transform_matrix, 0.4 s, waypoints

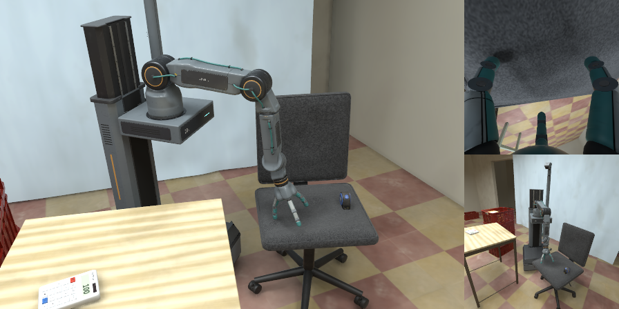R 596 34 505, 31 2 -95, 95 7 31, 142, tips 0 -81 147, 71 41 147, -71 41 147. Camera 1017 -1380 1549, -39 80 -46, 91 41 -5
matrix: -0.071 0.947 0.313 0.596 0.998 0.068 0.020 0.034 -0.002 0.313 -0.950 0.505; gripper: 0.142; thumb: 0.000 -0.081 0.147; index: 0.071 0.041 0.147; middle: -0.071 0.041 0.147

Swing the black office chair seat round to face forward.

matrix: -0.184 0.924 0.335 0.554 0.983 0.171 0.067 0.090 0.004 0.341 -0.940 0.499; thumb: 0.000 -0.084 0.146
